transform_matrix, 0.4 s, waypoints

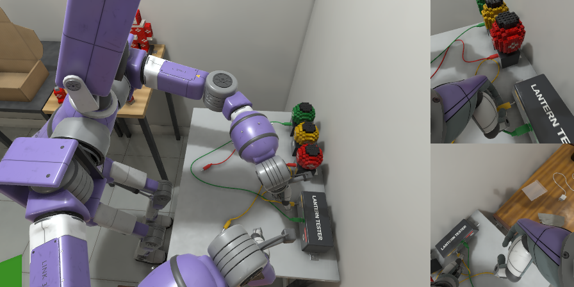R 508 -252 201, 9 73 -68, 30 -67 -68, 9, tips 18 29 106, 18 64 107, 7 43 74, -10 40 66. L 610 -86 31, 33 -47 -82, 1 -87 50, 1, tips 18 -35 106, 19 -57 108, 7 -45 63, -10 -43 55. Base. Camera 430 -422 823, -6 58 -81, 100 8 -2
right matrix: 0.951 0.297 0.087 0.508 0.142 -0.669 0.729 -0.252 0.274 -0.681 -0.679 0.201; gripper: 0.009; thumb: 0.018 0.029 0.106; index: 0.018 0.064 0.107; middle: 0.007 0.043 0.074; ring: -0.010 0.040 0.066
left matrix: 0.945 0.009 0.327 0.610 0.170 -0.867 -0.468 -0.086 0.279 0.498 -0.821 0.031; gripper: 0.001; thumb: 0.018 -0.035 0.106; index: 0.019 -0.057 0.108; middle: 0.007 -0.045 0.063; ring: -0.010 -0.043 0.055
base: 0.000 0.000 0.000

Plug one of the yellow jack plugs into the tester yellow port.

right gripper: 0.010
left matrix: 0.943 -0.002 0.333 0.618 0.166 -0.864 -0.475 -0.086 0.289 0.503 -0.815 0.031; gripper: 0.000; thumb: 0.019 -0.040 0.104; index: 0.020 -0.052 0.106; middle: 0.007 -0.044 0.063; ring: -0.010 -0.043 0.056
